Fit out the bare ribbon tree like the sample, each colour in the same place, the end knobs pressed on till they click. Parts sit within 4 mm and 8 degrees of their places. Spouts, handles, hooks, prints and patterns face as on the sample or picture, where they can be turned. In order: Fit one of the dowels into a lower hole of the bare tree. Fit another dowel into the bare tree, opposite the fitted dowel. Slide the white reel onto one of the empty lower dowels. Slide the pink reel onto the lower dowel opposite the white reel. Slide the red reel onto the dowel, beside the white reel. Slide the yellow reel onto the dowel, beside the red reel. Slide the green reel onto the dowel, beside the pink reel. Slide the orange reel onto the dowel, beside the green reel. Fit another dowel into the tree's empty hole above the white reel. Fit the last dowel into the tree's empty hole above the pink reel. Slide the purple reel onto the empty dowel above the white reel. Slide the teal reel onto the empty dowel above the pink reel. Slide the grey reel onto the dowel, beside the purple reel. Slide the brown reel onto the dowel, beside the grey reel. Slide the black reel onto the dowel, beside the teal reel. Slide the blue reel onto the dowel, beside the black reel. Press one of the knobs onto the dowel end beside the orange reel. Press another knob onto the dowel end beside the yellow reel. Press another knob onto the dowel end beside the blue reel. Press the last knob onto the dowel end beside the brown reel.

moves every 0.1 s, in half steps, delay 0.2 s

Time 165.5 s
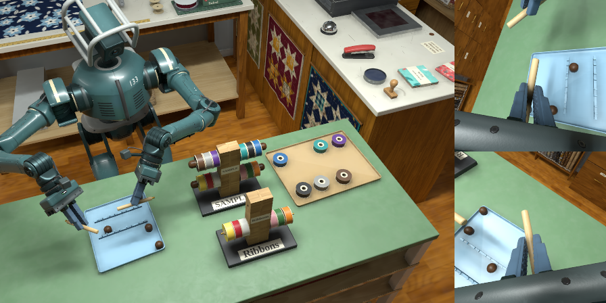C547 R393756418552573455465470411011e305747478 L430760439464566434470559575010e483751537

R486440496482468501500 L560422456465506488500
R484442496482468501500 L563422457467508487500
R483444494483470503500 L559426459470508485500
R484450496483472503500 L557430462473508486500
R488462495485480502500 L545446469480506489500
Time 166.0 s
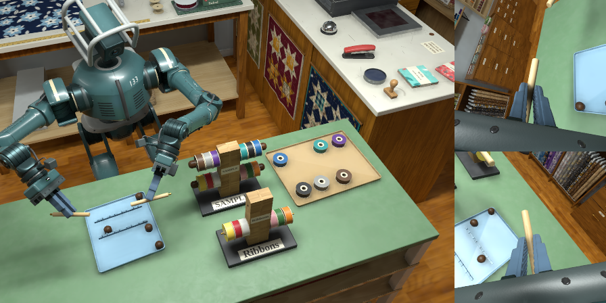C547 R389742418563566460490456411011e305745479 L445741429467549419482580557010e483746538

R491476496491488501500 L528466481487504494500
R496488498496494500500 L513484490
L503496498499500498500
L500500500
hold
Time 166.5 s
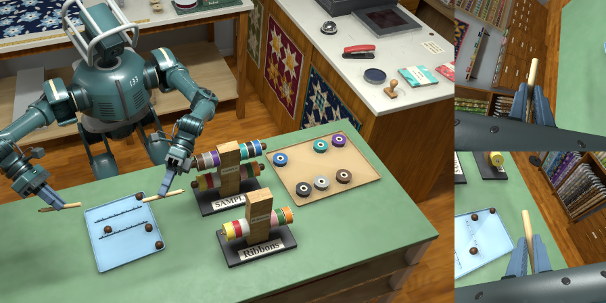C547 R386733417569563464505447415011e306742478 L455729422466539414492589544010e479741536

hold
B500502500
B501505500
B502508500
B502512500
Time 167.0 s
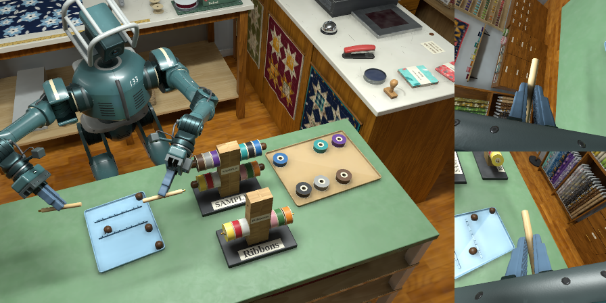C547 R387733417569563464505447415011e306742479 L455729422466539414492589544010e479741536

B503516500
B503519500
B504521500
B505524500
B505528500
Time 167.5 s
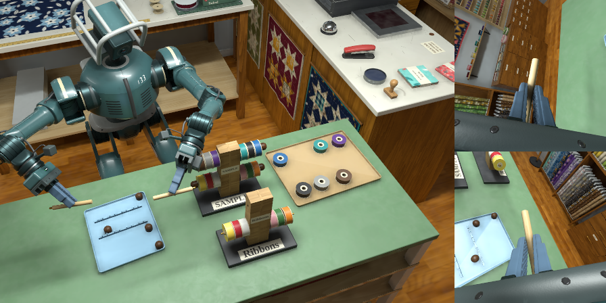C547 R395733419569563464505447415011e313742481 L463729424466539414492589544010e486741538

B505530500
B506532500
B506534500
B507536500
B507537500
